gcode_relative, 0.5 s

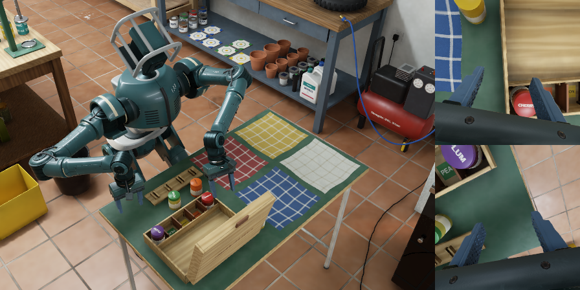R 376 -354 138, -1 0 -100, -20 -98 0, 66. L 540 -49 120, 35 -10 -93, -26 -96 0, 66. Base. Camera 1367 -840 1333, -56 51 -65, 68 73 0

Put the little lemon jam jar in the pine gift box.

T2 G91 G1 X63.1 Y36.2 Z-1.0 A-0.4 B-1.7 C-0.1 S65.7
